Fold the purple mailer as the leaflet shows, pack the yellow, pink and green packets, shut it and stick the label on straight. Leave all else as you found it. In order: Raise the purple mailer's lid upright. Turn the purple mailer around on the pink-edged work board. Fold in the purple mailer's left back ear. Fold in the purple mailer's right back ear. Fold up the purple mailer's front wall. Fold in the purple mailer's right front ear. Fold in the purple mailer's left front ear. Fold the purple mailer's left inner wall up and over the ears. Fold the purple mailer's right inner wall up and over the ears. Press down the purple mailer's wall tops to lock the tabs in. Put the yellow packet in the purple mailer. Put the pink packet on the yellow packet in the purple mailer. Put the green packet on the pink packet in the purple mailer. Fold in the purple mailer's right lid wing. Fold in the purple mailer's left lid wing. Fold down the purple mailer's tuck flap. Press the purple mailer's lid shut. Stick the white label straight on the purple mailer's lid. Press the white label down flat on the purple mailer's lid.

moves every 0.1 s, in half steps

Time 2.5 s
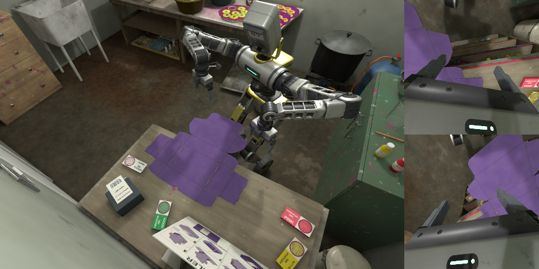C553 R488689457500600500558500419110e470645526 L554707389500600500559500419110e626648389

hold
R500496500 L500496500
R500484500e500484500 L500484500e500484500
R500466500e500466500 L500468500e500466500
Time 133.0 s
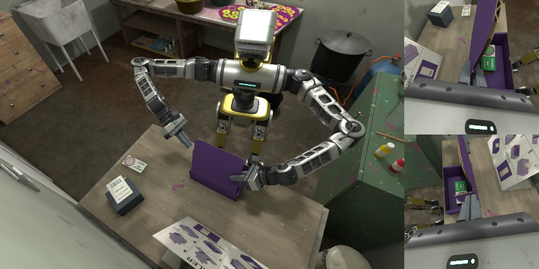C553 R474679370555568451451479415000e414649462 L517695341423559525550532580008e620655362

R511428528507496544500e506454474 L517514525466500521500
R562452517506494540500e513432439 L517518525464500522500
R595480506506494530500 L516520523466500521500
R610498500505496517500 L516522521468500521500
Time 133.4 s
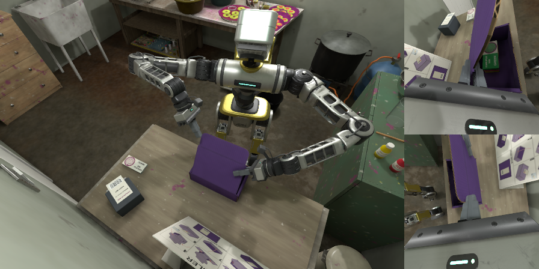C553 R488670373537582456461471413000e417636451 L520698346414549510542560568008e632660368

R615510497503496512500 L513522519470502518500
R616518492503498510500e558434398 L512520515475502515500
R607534482502498508500e567446400 L509516510480500511500
R596546473e570468405 L506514507486500510500
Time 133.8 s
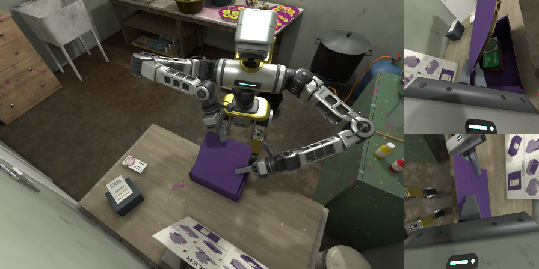C553 R512676371532585459465470411000e429623429 L522702349409541502535575556008e639666373

R579550471e563488417
R564546475500500500500e555496434
R544536493495500503500
R526528512489502507500
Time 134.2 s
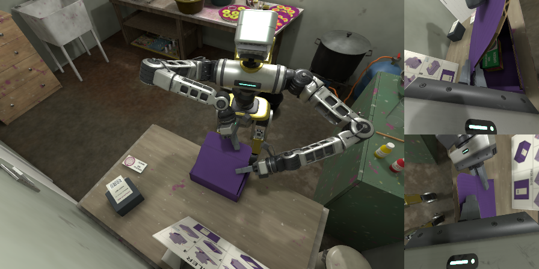C553 R525685367530585456465467412000e442620414 L523702350408540502534577555008e640668374

R515526517486502508500 L499500498
R510532516486502510500 L499498496500498500500
R505540511488502511500
R502544508488502511500 L497492497
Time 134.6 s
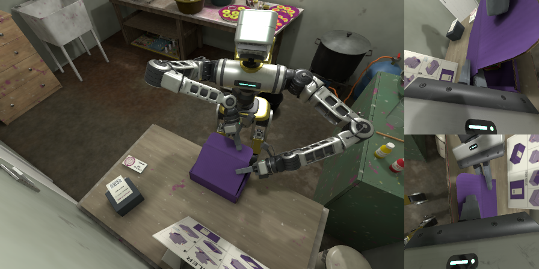C553 R527692370523581446467455417000e448619409 L523703350409540501535577554008e640668374

R500550508488504511500
R498554509488504511500e540518463
R494550502488504511500
R490544492488504511500 L499494496502498501495
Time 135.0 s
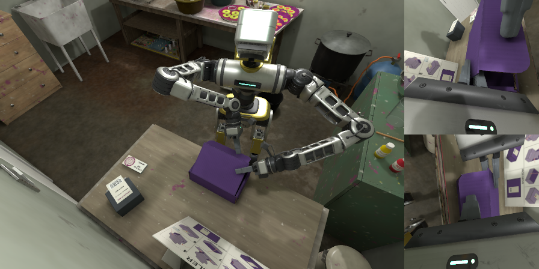C553 R527700370514576437469443424000e456622402 L523703350408540501535577553009e640667374

R483534482492504510500
R480528478498502507500
R485520483499502504500
hold
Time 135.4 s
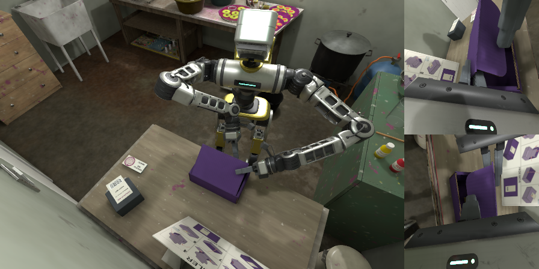C553 R525705367511574434470439427000e457626399 L523702349408540500534577554007e639667374

hold
hold
R495510497 L502504506497502505500
R495520495 L504508509492502508500
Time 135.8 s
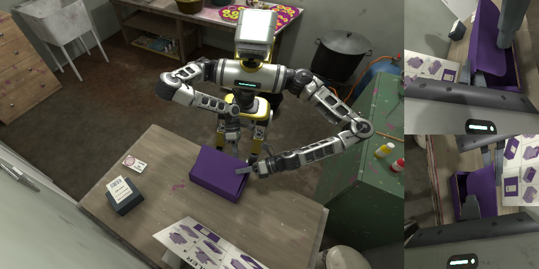C553 R525706367511574434470439427000e458626399 L523703349408538500533579552007e640668374

R496530499 L506516515485502512500
R499536504 L506520517477502516500
R499536504e511524487 L508522516477502516500
R500530506e512518489 L508522514479502516500
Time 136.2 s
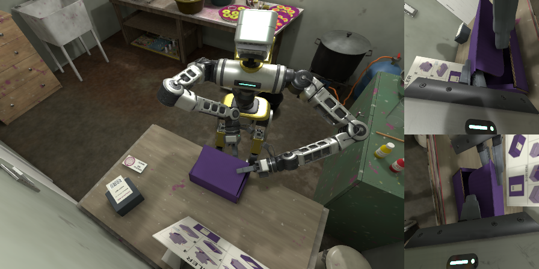C553 R525712368511574434470439426000e459631396 L524707351404528494523590537007e643677379

R507504525502502501500e511502493 L505518511487502512500
R509470541506502500500e503478505 L504512509491502506500
R494436533515502496500e466446536 L504510507495502503500
R474424513525500491500e430436566 L501508504497502503500
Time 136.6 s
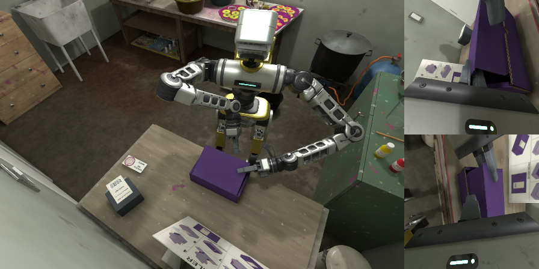C553 R525704375512580441469446422000e458626399 L525709352403523492520593531007e644684384

R456448481520500491500e421464568
R444484451511500495500e431498551
R444506444e450514532
R457514453e467516517 L501502502
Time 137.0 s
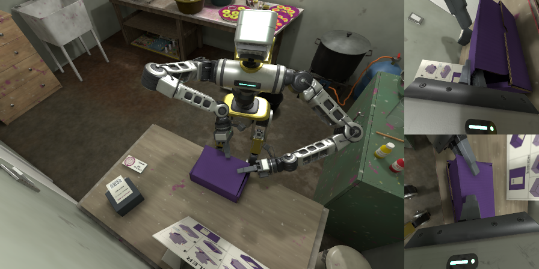C553 R514700365515583447467454418000e444623410 L525709353403523493520593531007e644685384

R478524479500500500500e486518502
R498528499
R503522505
R503512505 L501500502501500502517
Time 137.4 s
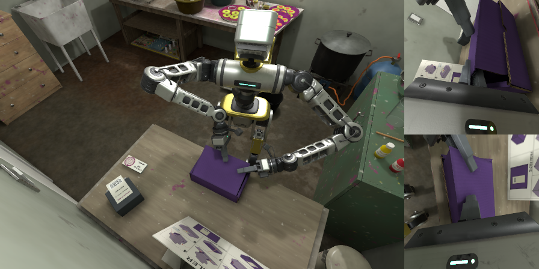C553 R513705364515583446467453418000e442627410 L525710353403523493520593530007e644685385

L499500502
L503504503
L518502504
L536494503
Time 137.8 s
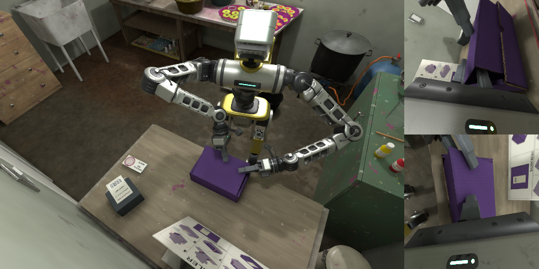C553 R513705364515583447467453418000e442627409 L528710354403522493519593531024e645686387

L557486504
L574482505
L586480506
R500504500 L584476507500500500476
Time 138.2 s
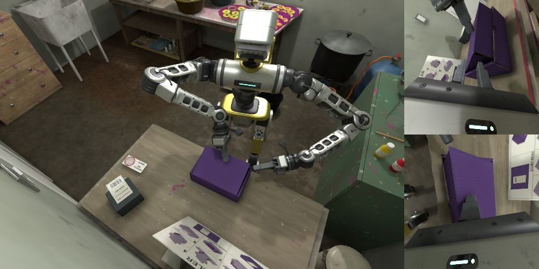C553 R513705364515583447467453418000e442627409 L545706355403522493519593531024e655681397

R501510502 L552460503
R503518505 L516444500
R504530507 L500442500
R504536507 L499454498
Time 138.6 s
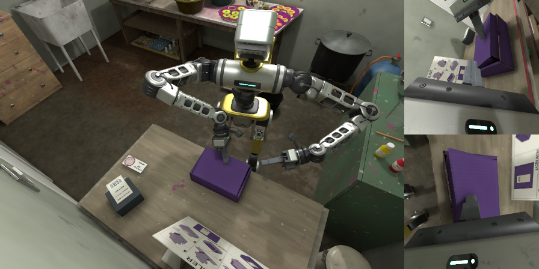C553 R514710365515583447467453418000e443630407 L549694355403522493519593531000e661673401

R503536505 L499474498
R501532502e505520488
R501526502e506514490
R500520500
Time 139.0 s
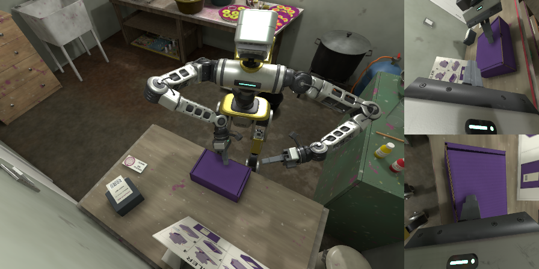C553 R514716366515583447467453418000e444635405 L549692355403522493519593531000e661671400

hold
R500506500 L500500500
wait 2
R498470501 L524510498515494479540
R489438505504500501500 L551518497530488457540
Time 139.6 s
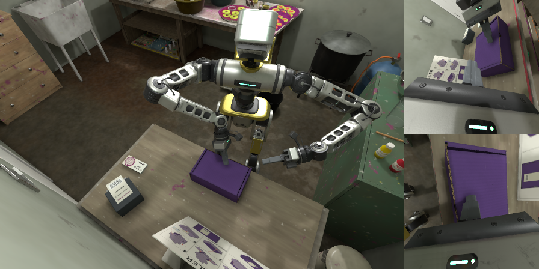C553 R514715366515583447467454418000e443634405 L551693355404528492524590535006e662668401

R452438523514500505500e468436560 L568516501535478454540
R414460543525500508500 L574512507538472457519
R393476551529498507500 L572508516538470457500
R388484552526498506500e419520610 L566506522536470457500
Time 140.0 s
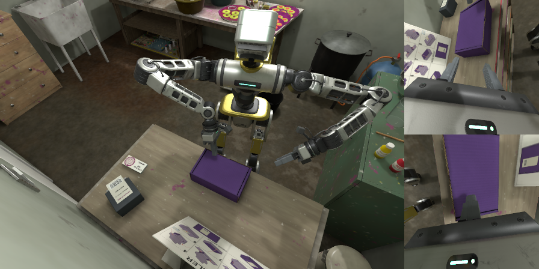C553 R498704374511591460469465411000e432624423 L567696357422561489542565564056e666656407

R388484552524498504500e422546613 L555508521532470455500
R392484553523498502500e435556614 L548512516529468451500
R402486553521496503500 L540512510524466450500
R417488553517494502500 L537510509520464451500
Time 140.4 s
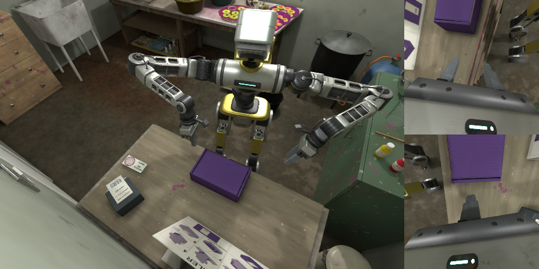C553 R475701385511596476472480406000e418634448 L578698360452587489541534585056e665656405

R433490551513496503500e479552578 L536508509516462452500
R449492542509496504500 L532504512514462457500
R471498524 L520502507509476473500
R489500507
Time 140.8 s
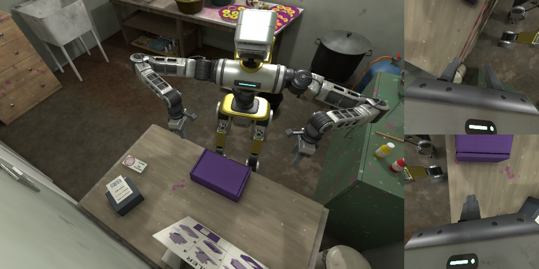C553 R464699394510598482475486404000e415643461 L584699362482598490525515596056e659661394

hold
hold
hold
L498500501500500500500
B500500499
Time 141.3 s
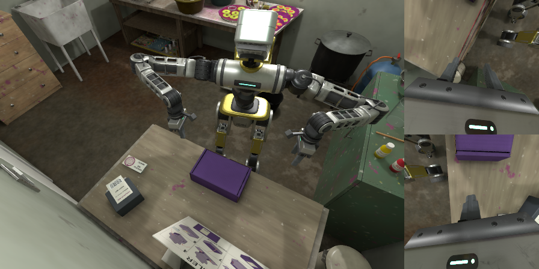C553 R464699394510598483475486404000e415643461 L585699362483598490525514596056e659662394

B500500494
B500500487
B500500481
B500500475
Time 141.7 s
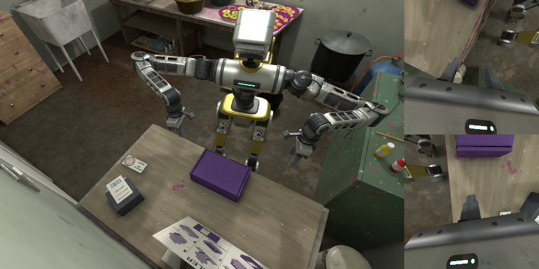C553 R461699397509598482471486405000e415643466 L581699361483598491528514595056e657662390

R499500502 B500500468
B500500462
B500500456
B500500451
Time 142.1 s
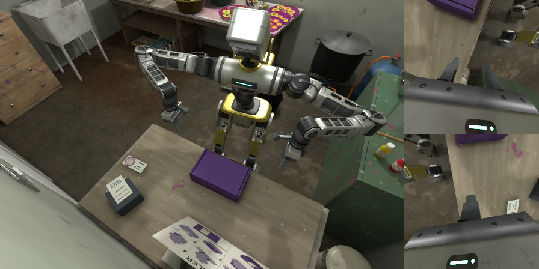C553 R455699407507598481461486409000e416643481 L570699357482598493539514591056e648662378

B500500446
L498500501 B500500441
B500500436
B500500432
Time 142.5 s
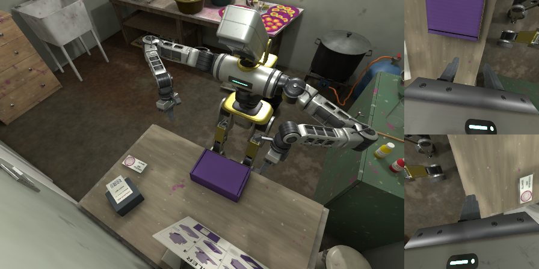C553 R447699424504598480445486418000e423643504 L551699355481598496555514582056e631662360

B500500429
B500500426
B500500423
B500500420
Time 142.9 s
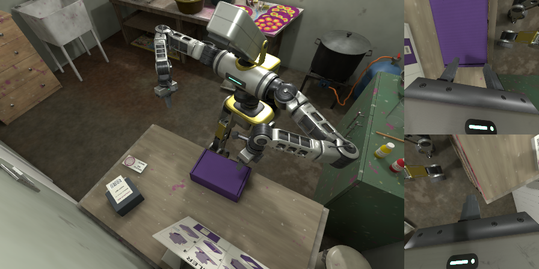C553 R441699448499598480428486432000e436643531 L527699356480598501572514568056e607662343

B500500419
B500500418
B500500417
B500500417
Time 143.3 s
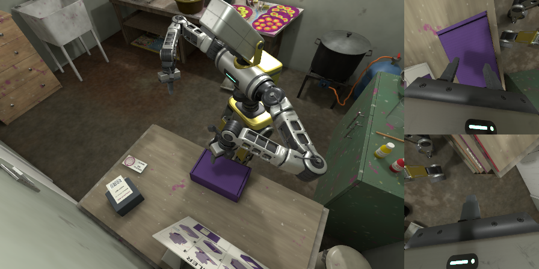C553 R442699474494598481413486453000e458643556 L501699364481598506587514547056e575662332

B500500417
B500500418
B500500420
B500500422
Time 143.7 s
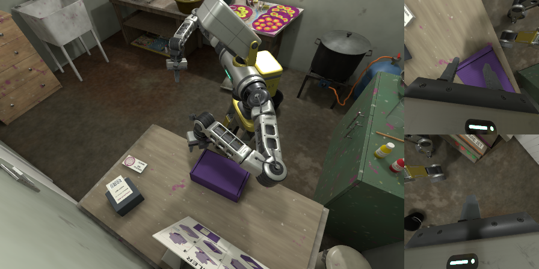C553 R449699500490598483404486476000e485643575 L479699378483598510596514524056e542662328

B500500424
B500500427
B500500430
B500500434
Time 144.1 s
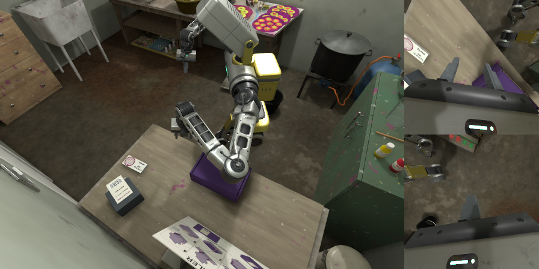C553 R461699521486598486401486499000e513643586 L462699396486598514599514502056e513662332

B500500439
B500500443
B500500448
B500500453
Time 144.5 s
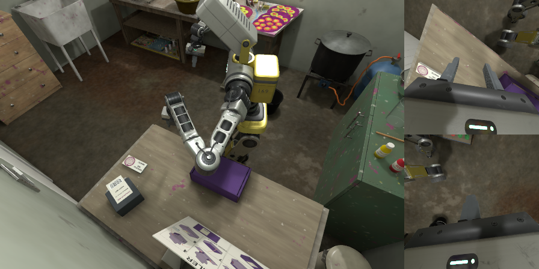C553 R473699535484598489402486516000e536643589 L452699411489598516598514484056e491662340

B500500459
B500500465
L500500498 B500500471
B500500478
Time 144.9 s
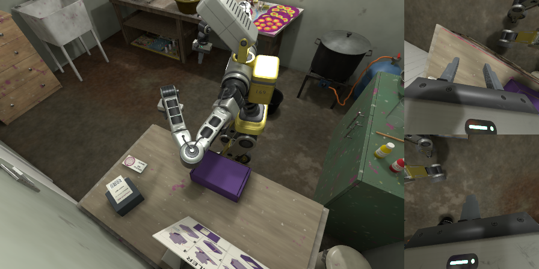C553 R482699542482598491405486527000e550643590 L448699422490598517595514473056e478662347

B500500484
R498500499 B500500490
hold
hold
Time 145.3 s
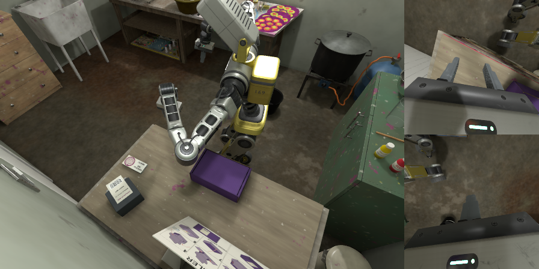C553 R485699544482598491406486530000e554643589 L446699425491598518594514470056e474662349

hold
hold
L466500473490478509500
L429500443481456521500
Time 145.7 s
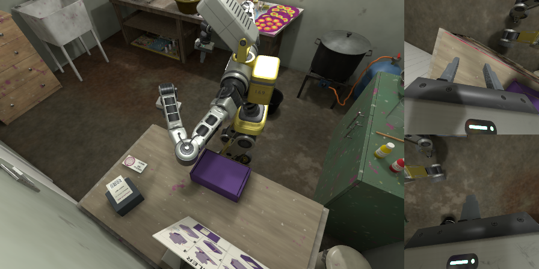C553 R485699544482598491406486530000e554643589 L444699423487598514596516476056e474662349

L412498427477446526500
L409496418477442528500
L408494414478438530500
L409492412479436532500
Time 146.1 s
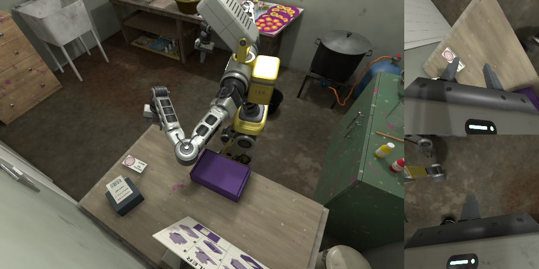C553 R485699544482598491406486530000e554643589 L424698405467593487593535514056e474662349

L409494412481438533500
L408496410483438533500
L409502407481438533500
L410506409479438534500
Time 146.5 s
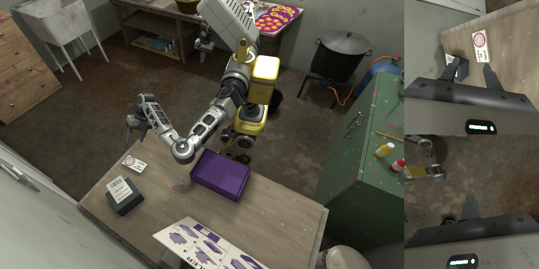C553 R485699544482598491406486530000e554643589 L404698385459580457567559546056e470665353

L416508415479438532500e458514541
L424508421476438531500e454504546
L437504428474440531500e448494554
L450502434474440531500e451490558
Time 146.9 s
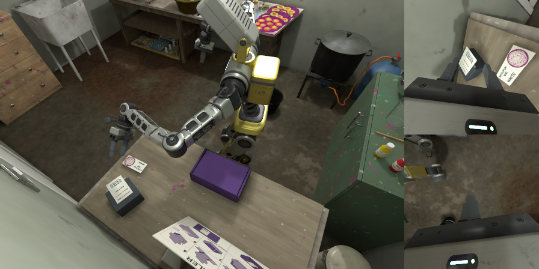C553 R485699544482598491406486530000e554643589 L387699368470561427526579556056e460666363

L460500439476440535500e453488563
L468502447476444537500e455488569
L478512459478452536500e458494572
L486524469479460534500e467504574
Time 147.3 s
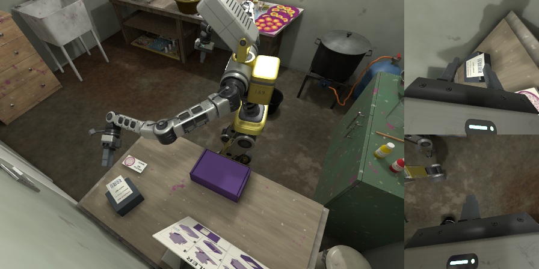C553 R485699544482598491406486530000e554643589 L381700356492542409482589542056e450664378

L492544482488478523500e478512555
L498556492497494509500e491516530
L501540497e496510514
hold
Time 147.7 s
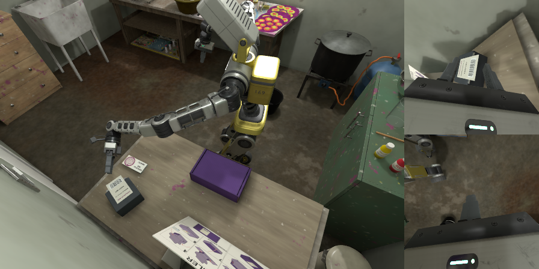C553 R485699544482598491406486530000e554643589 L380710353497536407468588535056e447667386

hold
hold
L514512483
L527524466e513496460
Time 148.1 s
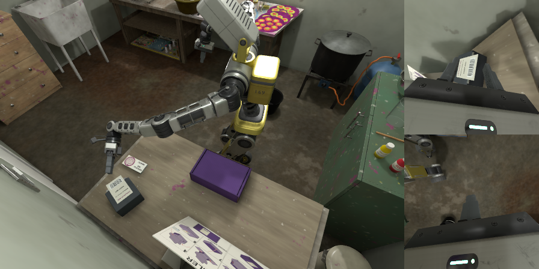C553 R485699544482598491406486530000e554643589 L381711352497536407469588535056e448667384

L530524461e514496460
L524518471e511498469
L514512485
hold
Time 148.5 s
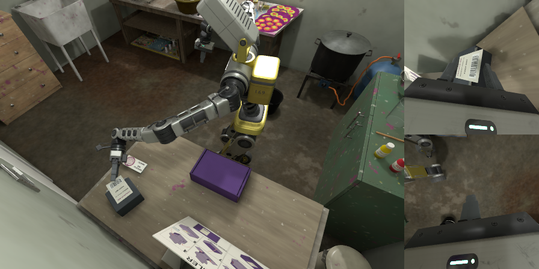C553 R485699544482598491406486530000e554643589 L386715345497536407469588535056e451666377

hold
L500498500500500500460
L500498500500500500460
L500500500500500500460
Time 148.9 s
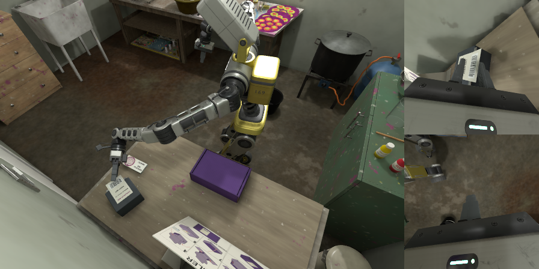C553 R485699544482598491406486530000e554643589 L385715346496536407469588536016e451666377

L505500496499498498484
hold
L504504494
hold
L505504494
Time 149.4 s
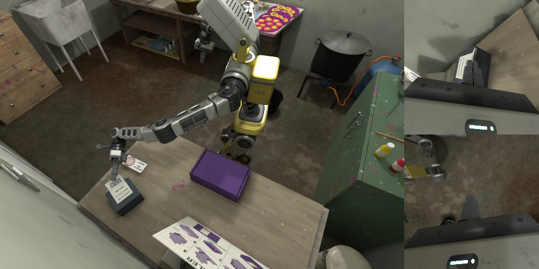C553 R485699544482598491406486530000e554643589 L385714346497536407469588535000e450666378

hold
R494498500 L503498497
R460490500496506508500 L500468506
R423480502488512516500 L494432521500500500500
R397472499481514521500 L490410549500506500500e495444497
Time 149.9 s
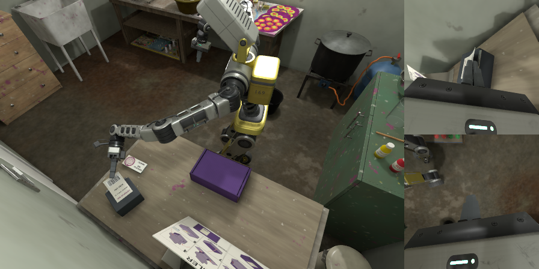C553 R476697544476596488408482535000e550641589 L385707348497536407469588535000e450662376

R381466496476516524500 L491406572499512498500e494430502
R380466492472518526500 L489428596500534494500e501438497
R391470493472520524500 L485454616501556489500
R408476496473518519500e465498494 L494474626502564487500
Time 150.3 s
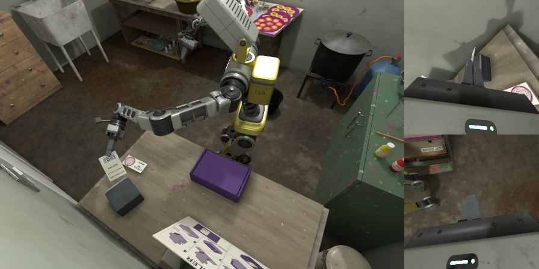C553 R451690543458587475418475551000e539639588 L382691368474537411483589542000e451649375

R429480500474516517500e475496495 L504484631503566489500
R461488502484510509500e489504499 L517492633505568490500
Re498504501 L530496633507566489500
L538498633507566489500
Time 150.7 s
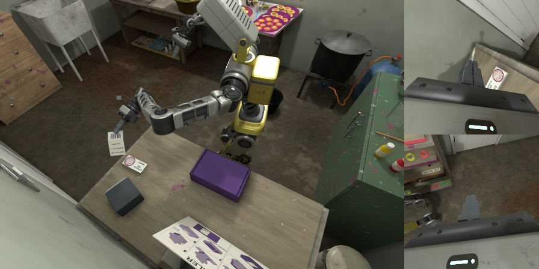C553 R441688543450580468424476560000e536638587 L386689398438543435513588546000e453644372

R500500500 L544498631507566489500
L550496629508566491500
L554492630508566493500
L556486631507566496500e501488502
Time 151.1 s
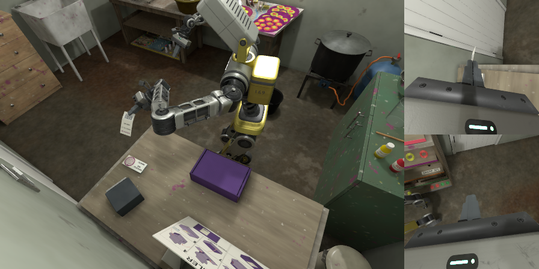C553 R441688543450580468424476560000e536638587 L397687426418550474540584537000e454643371

L558484630505566496500e497484511
L558482630504566499500e495484516
L559478632504566501500
L561478632504566501500
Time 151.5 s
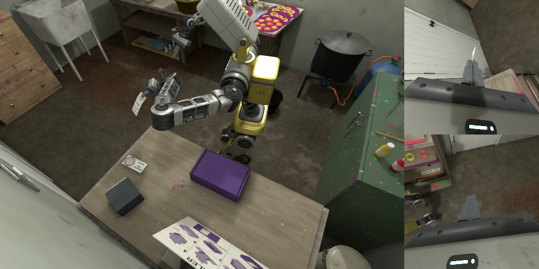C553 R441688543450580468424476560000e536638587 L410683454416551518554583515000e453639374

L561478632505564503500
L561480632506564506500
L563480631507562508500
L565482631509560508500e479500547
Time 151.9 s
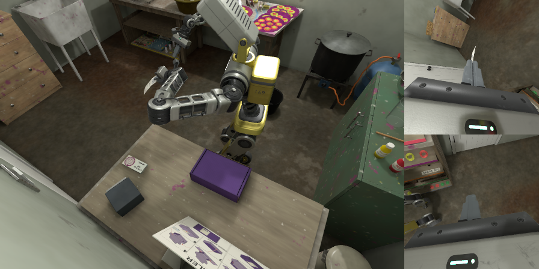C553 R441687543450580468424476560000e536638587 L424679483432547556552585492000e449639382

L565484626511560507500e481504552
L564484616513554508500e481514552
L559484601515548508500e484522547
L552486584514540506500
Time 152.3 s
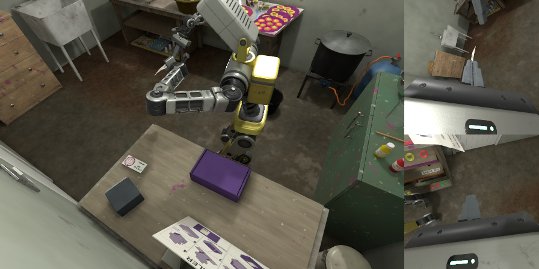C553 R441688543450580468424476560000e536638587 L438675507457538582541589480000e445641393

L540488565514530506500e488544533
L522494537509516503500e492534515
Le498516507
hold
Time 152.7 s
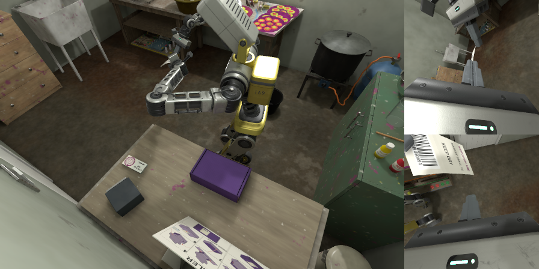C553 R441688543450580468424476560000e536639587 L444674516469531590536591481000e443646398

hold
hold
hold
hold
L498498501
